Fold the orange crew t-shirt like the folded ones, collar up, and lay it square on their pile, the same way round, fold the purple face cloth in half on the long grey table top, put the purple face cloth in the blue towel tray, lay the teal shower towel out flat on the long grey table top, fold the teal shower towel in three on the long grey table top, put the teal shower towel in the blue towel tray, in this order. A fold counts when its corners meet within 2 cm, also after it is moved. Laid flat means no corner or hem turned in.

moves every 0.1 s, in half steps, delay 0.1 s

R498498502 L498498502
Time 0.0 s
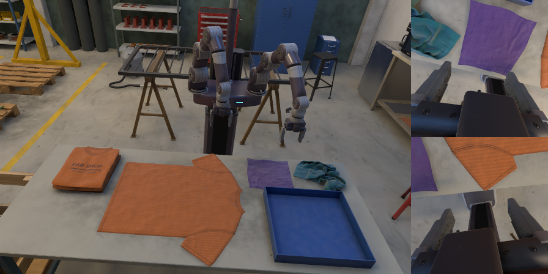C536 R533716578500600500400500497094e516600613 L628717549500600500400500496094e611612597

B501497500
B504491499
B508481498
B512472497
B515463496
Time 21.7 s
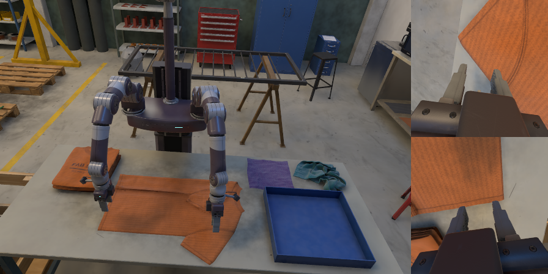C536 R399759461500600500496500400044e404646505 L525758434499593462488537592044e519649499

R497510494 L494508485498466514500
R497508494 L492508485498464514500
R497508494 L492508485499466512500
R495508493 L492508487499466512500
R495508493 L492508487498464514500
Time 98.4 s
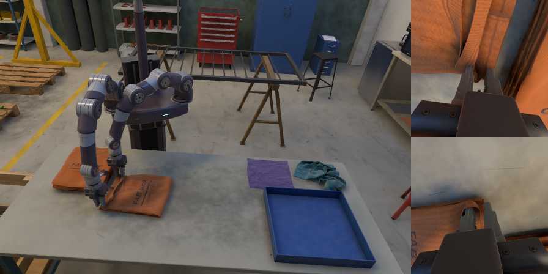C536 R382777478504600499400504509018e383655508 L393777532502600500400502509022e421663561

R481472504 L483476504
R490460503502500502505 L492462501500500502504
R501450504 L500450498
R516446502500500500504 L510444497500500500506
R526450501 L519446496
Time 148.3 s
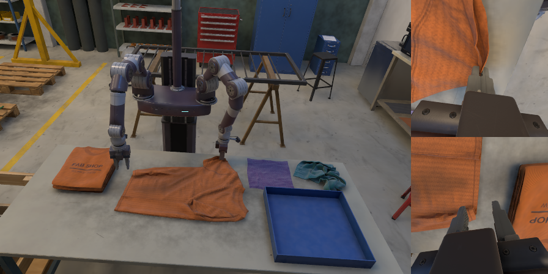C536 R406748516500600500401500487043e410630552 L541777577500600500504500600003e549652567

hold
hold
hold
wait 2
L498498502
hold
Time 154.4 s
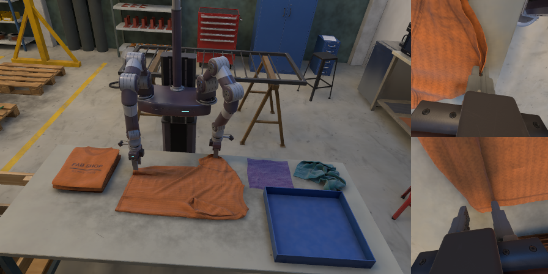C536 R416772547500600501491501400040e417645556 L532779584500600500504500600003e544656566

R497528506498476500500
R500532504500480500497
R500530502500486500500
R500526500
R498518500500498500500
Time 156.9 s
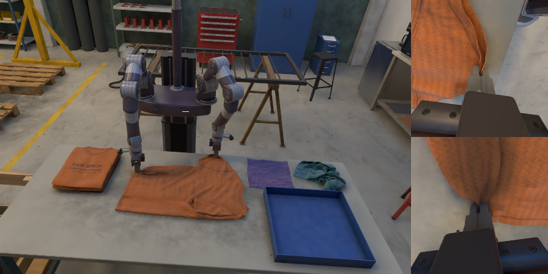C536 R416782547499600500514500401005e417655556 L532779585500600500504500600003e544656566

hold
R498504504500502498500
R495500507500504498500
R492496515500506500500
R489492523500508500500
R486488529500510500500
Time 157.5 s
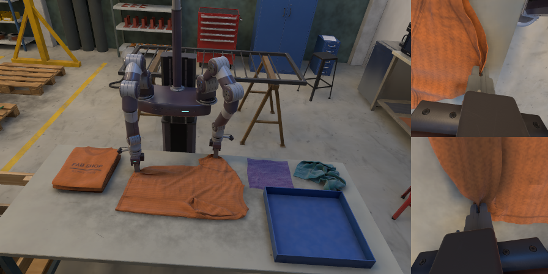C536 R415781549500600500510500401004e415654558 L532779584500600500504500600003e544656566

R486488535500512500495
R486492535500512500500
R486498535500512500500
R488500533500510500500
R488500529500510500500
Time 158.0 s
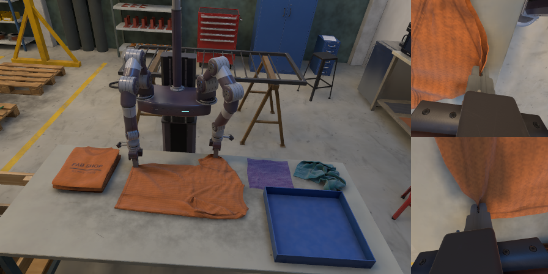C536 R412780558500600500500500400003e412653567 L532779584500600500504500600003e544656566

R491498521
R494498513502504500500
hold
hold
hold
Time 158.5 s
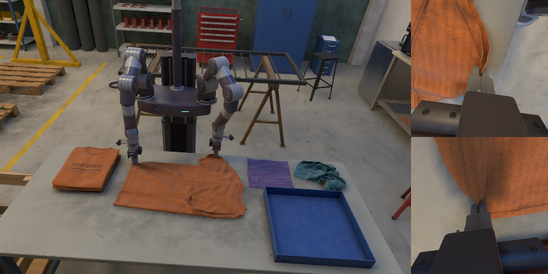C536 R410780561500600501496501400003e411653569 L532779585500600500504500600003e544656566

hold
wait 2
R500496502 L499494496
R498494500 L499486490
R498492498 L498474480
R499490496 L498462468
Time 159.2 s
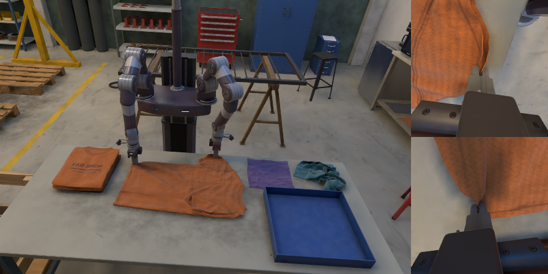C536 R410779560500600500496500400003e411652569 L531778583500600500504500600003e543655565

R499486494 L497454457
R497486494 L498450451
R497488492 L498448451
R499488492 L498448451
R499488490 L498448449
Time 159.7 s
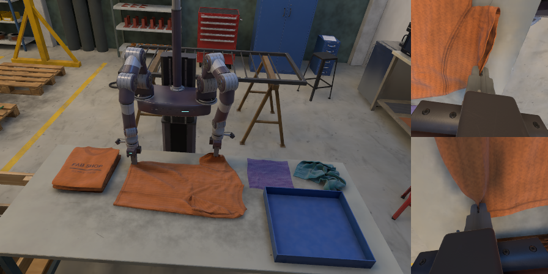C536 R410776558500600501496501400003e411649566 L531764571500600500504500600003e533636562

R499488490 L498448449
R499490492 L496450447
R499490490 L496450447
R497490488 L497452445
R497490490 L497456445
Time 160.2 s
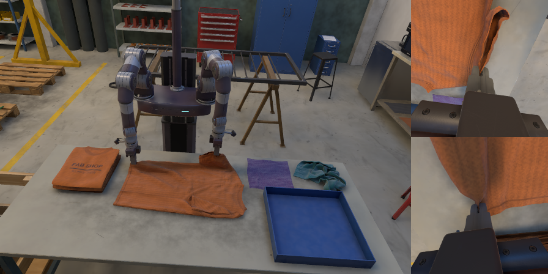C536 R410773555500600501496501400003e411646562 L530750556500600500504500600003e527623564

R499494492 L497468459
R501496494 L497478473
R500496496 L499484478
R499496496 L499482476
R499496496 L498484480
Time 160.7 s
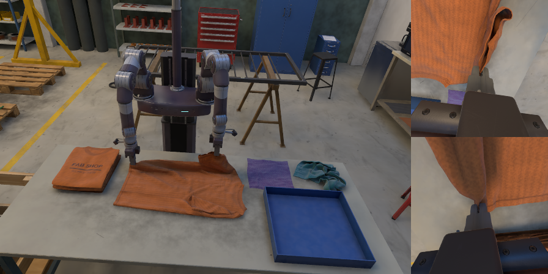C536 R409772552500600501496501400003e411645561 L529744547500600500504500600003e525619564

R499496496 L501486478
R499496494 L499490474
R499498492 L497490471
R499498494 L498490469
R499498492 L496498463
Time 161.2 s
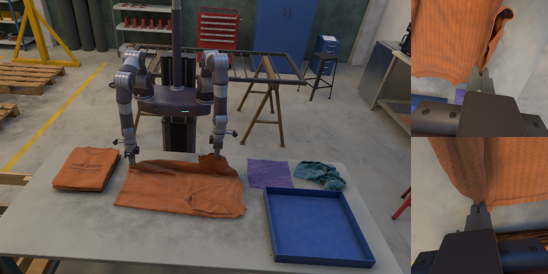C536 R409771550500600501496501400003e410644558 L529740538500600500504500600003e523618563

R499502490 L496512451
R499504488 L495528443
R499506488 L495540443
R497506490 L496546447
R497506492 L496546447
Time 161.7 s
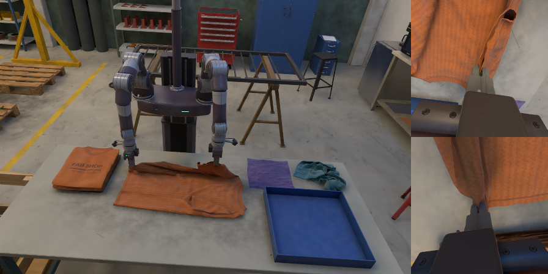C536 R409773547500600501496501400003e410646555 L528747524500600501504499600003e523629553

R499506492 L496546447
R499506492 L496548449
R499506494 L496550451
R499506492 L496552451
R499506494 L495548455
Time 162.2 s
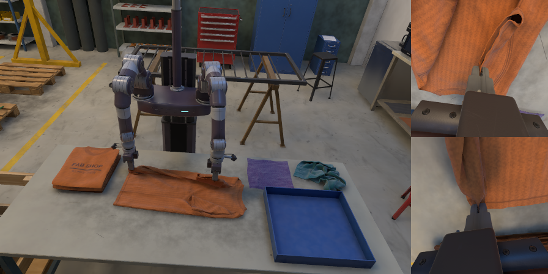C536 R409775544500600501496501400003e410648552 L527761510500600501504499600003e522645543

R499506496 L497544461
R500504500 L498536469
R500502498 L498524480
L499512490
hold
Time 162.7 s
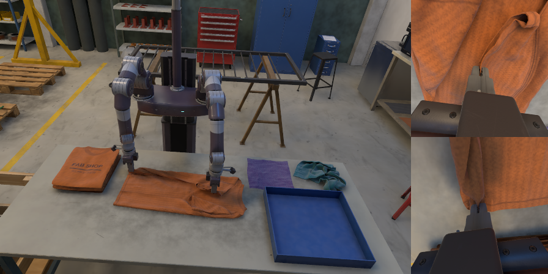C536 R408776542500600501496501400003e410649551 L526771501500600501504499600003e521656539

hold
hold
hold
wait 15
R498500498 L500506484
R499502492 L498516468
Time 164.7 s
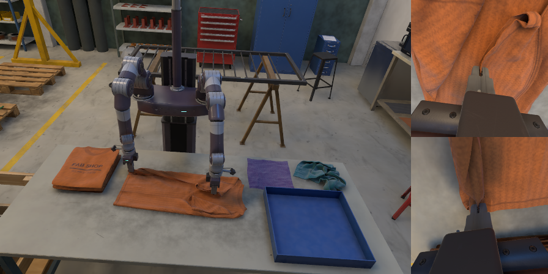C536 R408776543500600501496501400003e410649551 L526771501500600500504500600003e521656540

R500502486 L497522461
R500504486 L496520463
R499504488 L498516469
R499504492498500500520 L499512478498500500516
R499502496 L499508488
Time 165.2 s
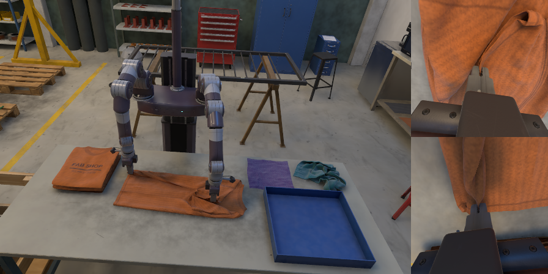C536 R408777539500600501496501400003e409650548 L526776491500600501504499600003e521667537

R498502498500500500532 L499504492498500500530
R501502494 L499500492
R500500486500500500504 L500498486498500500507
R499500474 L499498478496500501500
R499500462 L498494469492500501500
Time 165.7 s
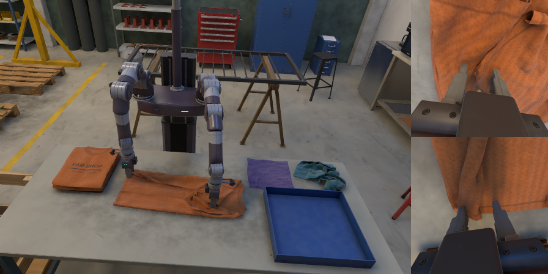C536 R408778535500600501496501400044e409651543 L525778487500600500504500600040e520672536

R499500462 L500492470490500501500
R498500468 L499492474490500501500
R499498472 L499492478490500501500
R502496468 L499490476486500500497
R501494456 L499484472482500500496
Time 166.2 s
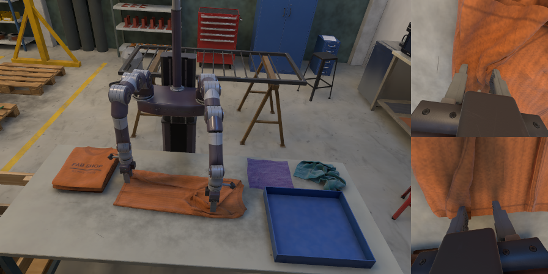C536 R408779527499600501496501400044e409652538 L525776479499600492504508600040e520673536

R500488452 L498474469478500501504
R498480453 L497460475476500501500
R499464462 L500446486478498501500
R499444474 L500434498480500502500
R500430486 L501434508484500500500
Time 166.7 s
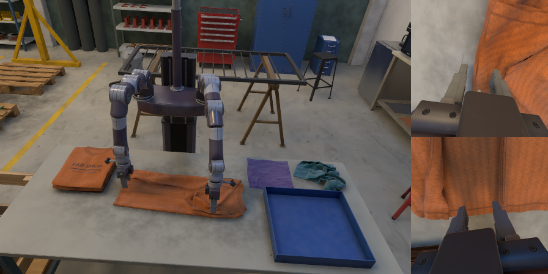C536 R407775515500600501496501400044e410650538 L525768472498596473503527596041e520663537

R499428494 L503442512488500501500
R500442498 L501460510492500501503
R500472500 L501482504
R500494500 L500496502
hold
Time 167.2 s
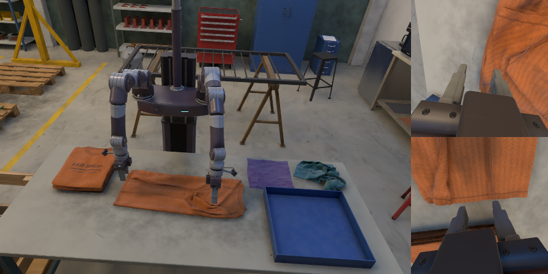C536 R407760512499600500496500400044e411638541 L525756474498593463503537593044e521650541

hold
hold
hold
hold
R501498510 L500496504500496500500
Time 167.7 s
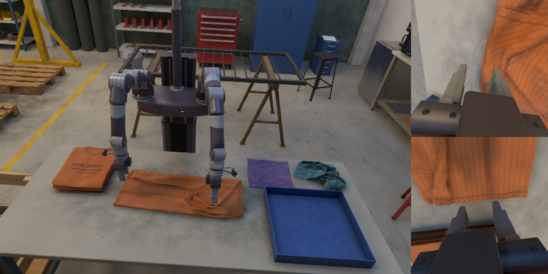C536 R407760512499600500496500400044e411638541 L525756474498593463503537593044e521650541

R501500522 L497494510502494502500
R501504542 L494492519503488504500
R502508563 L490490529505480507500
R505510575 L487486537507474509500
R504512581 L485486542509472509500
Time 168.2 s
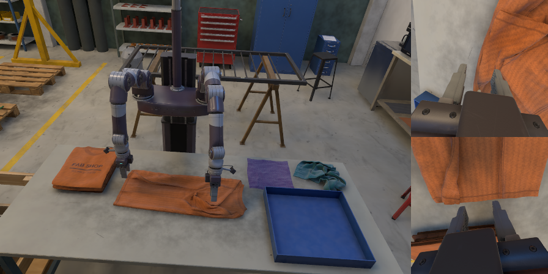C536 R408761520500600500496500400044e410636542 L524755477499594465493535593044e520647542

R504514579 L482488546509470509500
R503514573 L480490546509470509500
R504514563500500500500 L480490548509470509500
R504514553 L480492550509470509500
R503516543 L478494552509470507500
